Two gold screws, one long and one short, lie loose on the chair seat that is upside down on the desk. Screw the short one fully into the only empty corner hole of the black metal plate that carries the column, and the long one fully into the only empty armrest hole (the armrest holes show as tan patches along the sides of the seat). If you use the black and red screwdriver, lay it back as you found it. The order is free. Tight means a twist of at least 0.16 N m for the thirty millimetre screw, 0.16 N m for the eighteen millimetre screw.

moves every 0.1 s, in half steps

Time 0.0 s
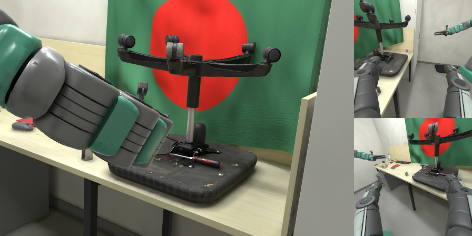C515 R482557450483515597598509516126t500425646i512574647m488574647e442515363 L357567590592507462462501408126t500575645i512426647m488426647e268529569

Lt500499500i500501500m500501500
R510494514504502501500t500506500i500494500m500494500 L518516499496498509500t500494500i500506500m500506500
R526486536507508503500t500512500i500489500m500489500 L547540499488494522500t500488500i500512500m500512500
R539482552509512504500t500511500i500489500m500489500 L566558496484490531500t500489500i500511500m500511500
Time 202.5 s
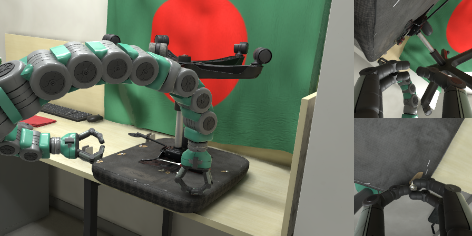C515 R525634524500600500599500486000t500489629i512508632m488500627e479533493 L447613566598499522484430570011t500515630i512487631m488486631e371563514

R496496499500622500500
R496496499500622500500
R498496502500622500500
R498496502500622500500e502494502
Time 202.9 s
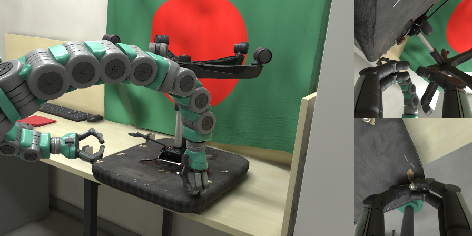C515 R523634525500600500545500411000t500490629i512508632m488500627e478533493 L447613566598499522484430570011t500515630i512487631m488486631e371563514

R499496504500620500500t500504497i500495497m500499500
R502496502500622500500t500499500i500501500m500499500
R502496502502600500500m500501500
R502496500500554500500t500499500i500502500m500502500
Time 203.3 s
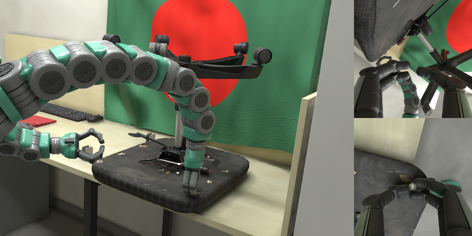C515 R523634526500600500467500406000t500487630i512509633m488500627e478533494 L447613566598499522484430570011t500515630i512487631m488486631e371563514

R500498498500494500500t500499499i500502499m500503500 L500500500
R501500496500436500500t500498499i500503499m500504500
R501500494500396500500t500494498i500508498m500512501
R501500494500382500500t500494499i500506499m500512503
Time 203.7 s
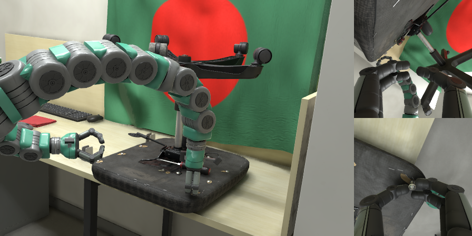C515 R524634525500600500499500400008t500484630i512513632m488505628e478533494 L447613566598499522484430570011t500515630i512487631m488486631e371563514

R501500494500378500500i500503499
R503500494500378500500t500501501m500505502
R503502494500378500500
R503502496500380502500t500503500
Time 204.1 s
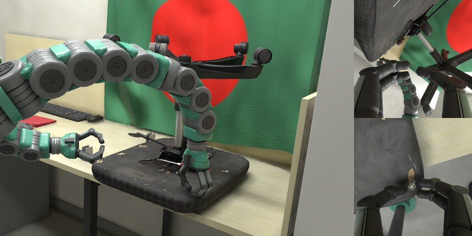C515 R524633525501600500568500426017t500481630i512516631m488514630e479532493 L447613566598499522484430570011t500515630i512487631m488486631e371563514

R505500497498378502500m500501500
R506500499500378500500
R506500501500378500500
R506500501500380500500
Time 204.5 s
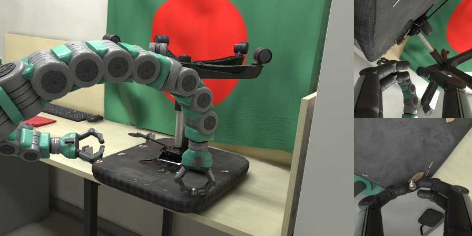C515 R525634524500600500600500502016t500483629i512516631m488515630e480533493 L447613566598499522484430570011t500515630i512487631m488486631e371563514

R506500503500378500500
R505498505500378500500
R505500505500378500500
R503500507500380500500
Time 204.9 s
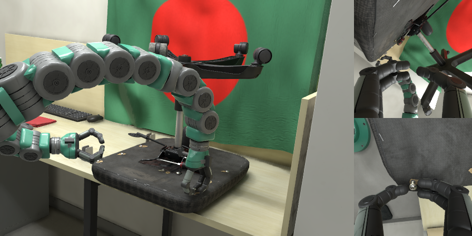C515 R526634525500600500555500584016t500483629i512516631m488515630e480533494 L447613566598499522484430570011t500515630i512487631m488486631e371563514

R503500507500380500500
R501498506500378500500
R499498506500374500500
R497498506500372500500
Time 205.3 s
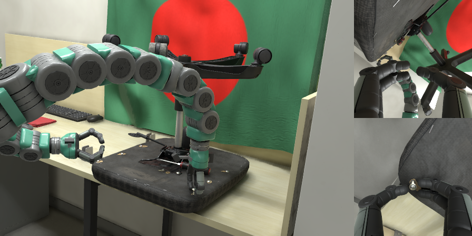C515 R526634526500600500472500596016t500483629i512516631m488515630e480533494 L447613566598499522484430570011t500515630i512487631m488486631e371563514

R497500506500372500500i500499499
R495500503500374500500t500505500i500494499m500495500
R493500503500374500500i500495500
R494500501498374500500i500495500m500495500
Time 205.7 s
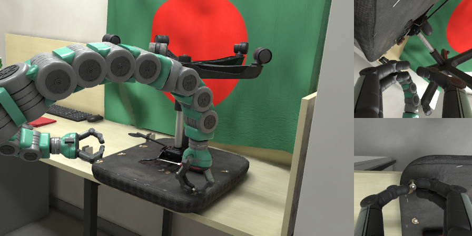C515 R525634527500600500412500548011t500485629i512513630m488513630e480533495 L447613566598499522484430570011t500515630i512487631m488486631e371563514

R494500501498376500500t500498500i500495500m500495500
R494500501500404500500i500499500m500495500
R496500499500452500500m500495500
R500500500500512500500t500502499i500498499m500500499
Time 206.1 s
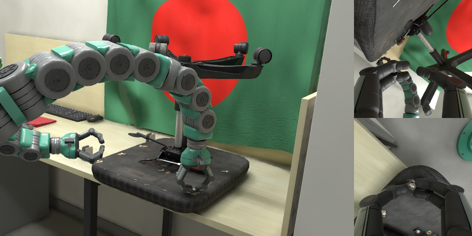C515 R524633527501600500403501474008t500484630i512511631m488507631e479532495 L447613566598499522484430570011t500515630i512487631m488486631e371563514

R504502501500572500500t500505498i500496498m500499499
R506502499500608500500i500495498
R506500499500622500500t500504498m500499499
R506498499502626500500t500505498i500495498m500498499
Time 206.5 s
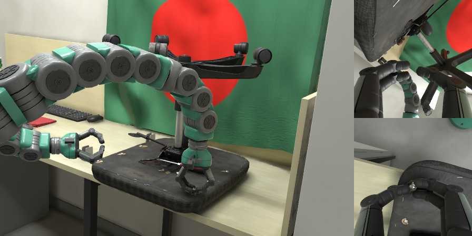C515 R525634527500600499404501526004t500487629i512510631m488506630e480533495 L447613566598499522484430570011t500515630i512487631m488486631e371563514

R507498497502628500500t500505497i500495497m500498498
R505498497500628500500t500506496i500494496m500498498
R505498497500628500500t500506496m500498498
R503498494500626498500i500493495m500498499
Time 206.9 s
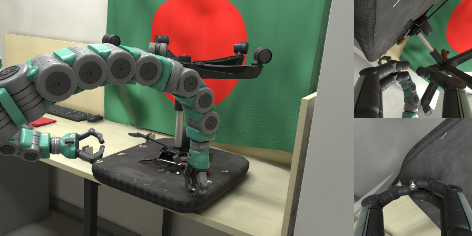C515 R526634526500600500471500596001t500488628i512509631m488504627e481534494 L447613566598499522484430570011t500515630i512487631m488486631e371563514

R501496494500624498500i500493495
R499494496500622500500t500507497i500491496m500497500
R499494496500622500500i500491495
R497496495500622500500m500497500
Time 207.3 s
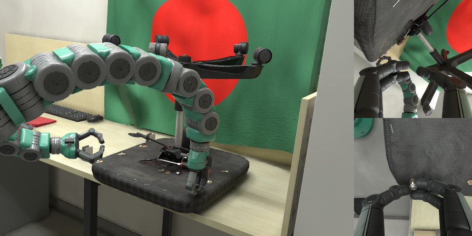C515 R526634525500600500554500584000t500490628i512509632m488501627e480534493 L447613566598499522484430570011t500515630i512487631m488486631e371563514

R496496497500622500500t500507496
R496496497500620500500
R496496499500620498500i500492495m500499500
R496496499500622498500i500491494m500499499
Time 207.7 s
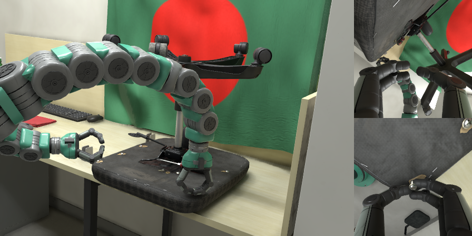C515 R525634524501600500599500515000t500490629i512508632m488500628e480533493 L447613566598499522484430570011t500515630i512487631m488486631e371563514

R496496501500622500500
R496496501502622500500t500508495i500492495
R495496503502622500500
R495496503500622500500
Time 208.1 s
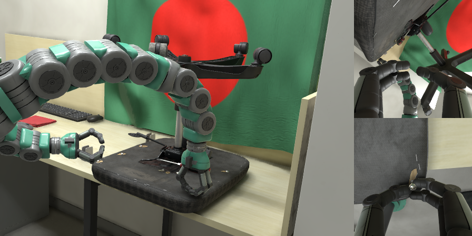C515 R524634524501600500582499443000t500490629i512508632m488500627e479533493 L447613566598499522484430570011t500515630i512487631m488486631e371563514

R497496504500622502500
R499496504500622500500t500507495i500493495
R501498504500622500500t500503498i500496498
R501498504500620500500t500499500i500500499m500501500
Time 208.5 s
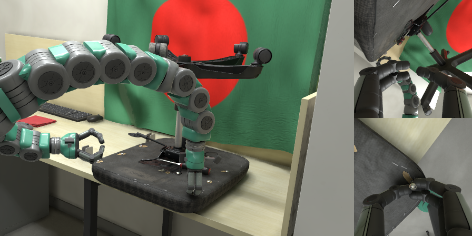C515 R523634526501600500500500400000t500490629i512508632m488500627e478533494 L447613566598499522484430570011t500515630i512487631m488486631e371563514

R502496502500590500500t500499500i500501500
R502498498500544500500t500498499i500502499m500502500
R501498496500482500500t500499499i500502499m500503500
R499500494500426500500t500497499i500504499m500505500
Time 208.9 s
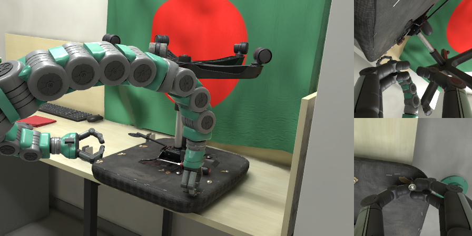C515 R524634526500600500467500406003t500486630i512510632m488502627e478534494 L447613566598499522484430570011t500515630i512487631m488486631e371563514

R499500496500416500500t500494500i500507499m500511502
R501500496500450500500t500494500i500505499m500511503
Rt500497500i500502499
Rt500502500m500505502
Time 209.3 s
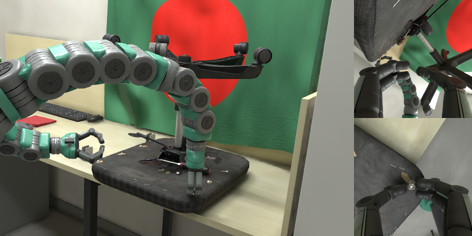C515 R524634525501600500504500400017t500480630i512516631m488513630e478533493 L447613566598499522484430570011t500515630i512487631m488486631e371563514

hold
R500502500500474500500
R500502498500430500500
R501500496500394502500
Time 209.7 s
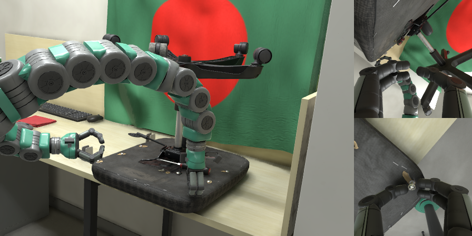C515 R524634525501600500526500403016t500483630i512516631m488515631e478533493 L447613566598499522484430570011t500515630i512487631m488486631e371563514

R503500494500382502500
R505500495500378500500
R507500497500380500500
R504500499500380500500
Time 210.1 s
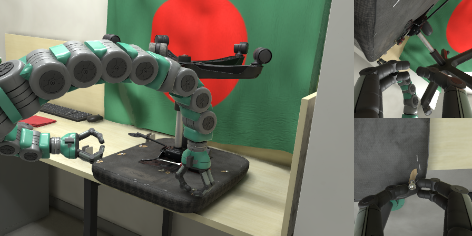C515 R524634524500600500589500455016t500483630i512516631m488515631e479533493 L447613566598499522484430570011t500515630i512487631m488486631e371563514

R506500499500380500500
R506500501500378500500
R506500501500378500500
R506500503500378500500
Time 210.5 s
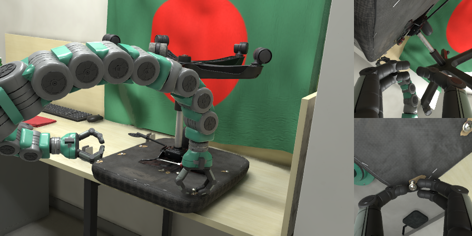C515 R525634524500600500593500538016t500483630i512516631m488515631e480533493 L447613566598499522484430570011t500515630i512487631m488486631e371563514

R506498503500378500500
R503500505500378500500
R503498507500380500500
R501500506500380500500
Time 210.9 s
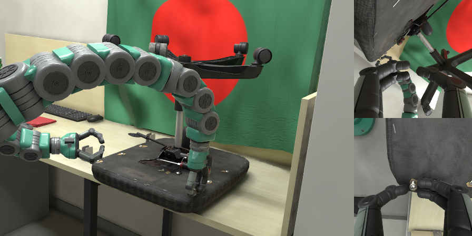C515 R526634525500600500532500595016t500483630i512516631m488515631e480534494 L447613566598499522484430570011t500515630i512487631m488486631e371563514

R501500506500378500500
R499500506500374500500
R497498506500372500500
R495498505500372500500t500502500i500498500m500498500
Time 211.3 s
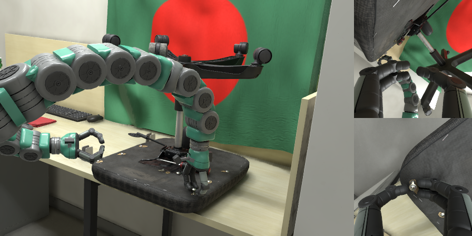C515 R526634526500600500457500590016t500483630i512516631m488515631e480534494 L447613566598499522484430570011t500515630i512487631m488486631e371563514

R495500503500372500500t500506500i500495500m500495500
R495500503500372500500i500495500m500495500
R494500501500374500500t500502500i500495500m500495500
R494500501500380500500t500498500i500495500m500495500
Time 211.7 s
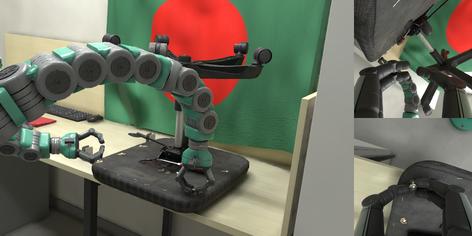C515 R525634527500600500403500523008t500487630i512512631m488511631e480533495 L447613566598499522484430570011t500515630i512487631m488486631e371563514

R494500499500414500500t500498499i500500499m500495500
R498500500t500501499i500499499m500500499
R502500500500524500500t500505497i500497498m500499498
R504500501500580500500t500508496i500494497m500497497
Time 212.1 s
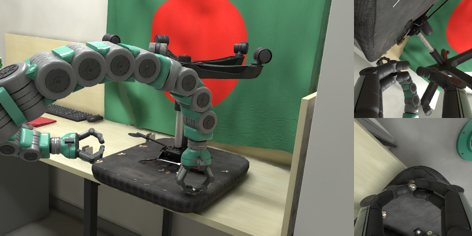C515 R525634527500600500402500481006t500486630i512510631m488507630e480533495 L447613566598499522484430570011t500515630i512487631m488486631e371563514

R504500501500614500500i500494497
R506500499500624500500i500494497
R506498499500626500500t500506496i500494496m500498499
R505496497500628500500t500507496i500493496m500498499
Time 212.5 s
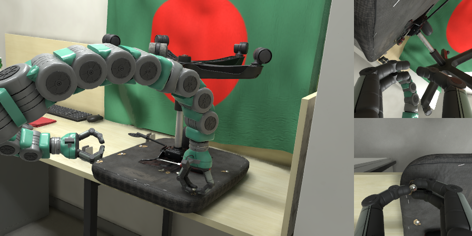C515 R526634527500600500414500551001t500488629i512509631m488504628e481534495 L447613566598499522484430570011t500515630i512487631m488486631e371563514

R505496497500628498500t500507496
R503494496500628498500t500508496i500492496m500497499
R503494496500626498500
R503494496500624500500t500508496m500497500
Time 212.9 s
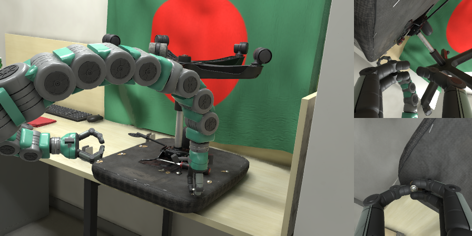C515 R526635525500600500497500600000t500491629i512507630m488502627e480534494 L447613566598499522484430570011t500515630i512487631m488486631e371563514

R503494496500622500500t500508495i500493496
R503494496500622500500
R503494496500622498500
R501492496500622498500t500508495i500492496m500497499
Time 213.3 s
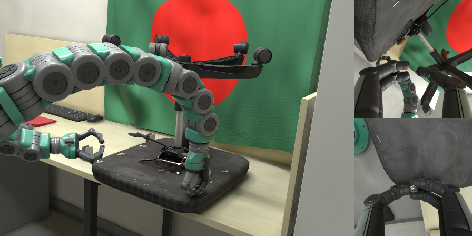C515 R525635525500600500573500568000t500491629i512505630m488501628e480534493 L447613566598499522484430570011t500515630i512487631m488486631e371563514

R499492496500622500500
R499492496500622500500
R499494496500622500500
R497494495500622500500
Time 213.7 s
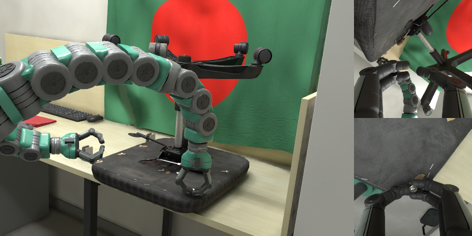C515 R525635525500600500599500489000t500491630i512504630m488500628e479534493 L447613566598499522484430570011t500515630i512487631m488486631e371563514

R496494497500622500500t500509494i500493496m500496498
R496494497500622500500
R496494499500622500500
R496494499500622500500
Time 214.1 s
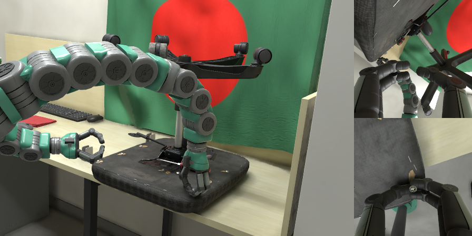C515 R524635525500600499556500417000t500491630i512503630m488500629e479534494 L447613566598499522484430570011t500515630i512487631m488486631e371563514

R496494499500622498500t500510493i500493496e498490498
R496494501502622498500t500506495i500497497m500500499
R498494502502618500500t500499498i500505499m500508501
R498494502502582500500t500493499i500511500m500514502 L500500500
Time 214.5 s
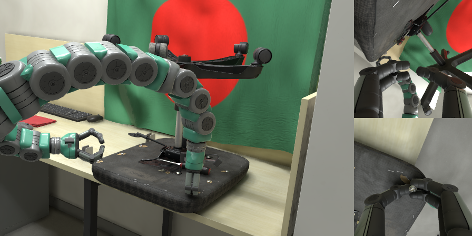C515 R524635526500600500475500403000t500490631i512504630m488502629e479534494 L447613566598499522484430570011t500515630i512487631m488486631e371563514

Rt500493499i500512500m500514502
R498494498500470498500t500494499i500511500
R499500494500416500500t500496499i500505500 L500500500
R501502494498386500500t500499499i500501500
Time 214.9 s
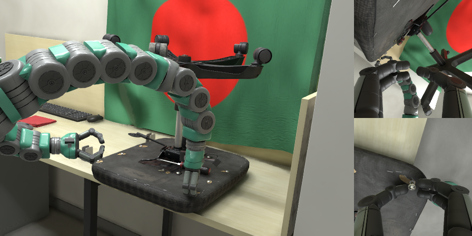C515 R523634525501600500487500401017t500482629i512517630m488515631e478533493 L447613566598499522484430570011t500515630i512487631m488486631e371563514

R501502494498380500500t500501500
R501500494500378502500
R503500494500378502500
R505502497500380500500
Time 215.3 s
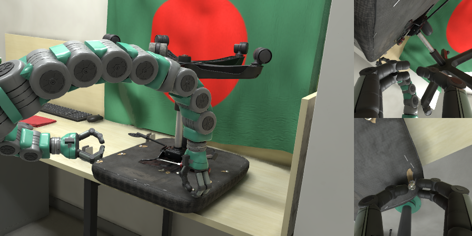C515 R524634524500600500566500425016t500483629i512516630m488515631e479533493 L447613566598499522484430570011t500515630i512487631m488486631e371563514

R505502497500380500500
R505500497498378500500
R506500499498378500500
R506500501500380502500
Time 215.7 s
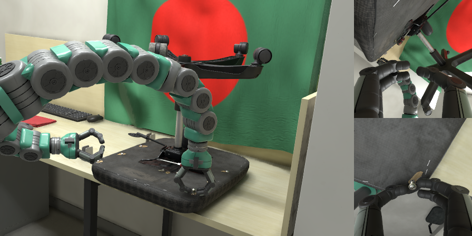C515 R525634524501600499600499501016t500483629i512516630m488515631e479533493 L447613566598499522484430570011t500515630i512487631m488486631e371563514

R506500501500380502500
R505498505500380500500
R505498505500378500500
R505500505500378500500
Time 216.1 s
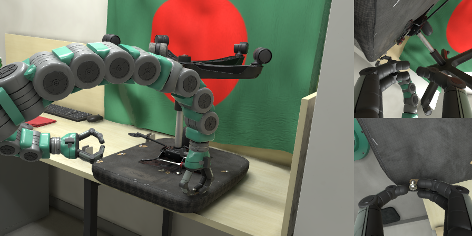C515 R526634525500600499565500576016t500483629i512516630m488515631e480533493 L447613566598499522484430570011t500515630i512487631m488486631e371563514

R503500507500378500500
R500498508500378500500
R499498506500376500500
R499500506500376500500
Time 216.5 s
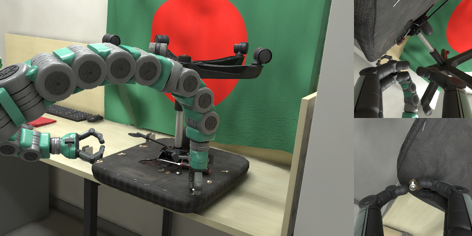C515 R526634526500600500484500599016t500483629i512516630m488515631e480534494 L447613566598499522484430570011t500515630i512487631m488486631e371563514

R497500506500374500500
R497500506500374500500
R495500503500372500500
R494500501500372500500
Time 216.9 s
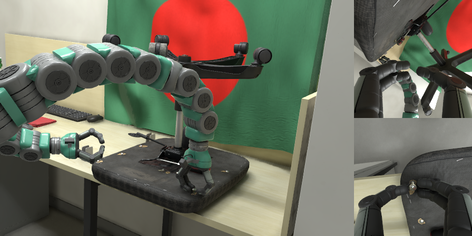C515 R525634527501600500413500550016t500483629i512516630m488515631e480533495 L447613566598499522484430570011t500515630i512487631m488486631e371563514

R494500501498374500500
R494500499498382500500
R496500499500422502500
R498500500500468502500
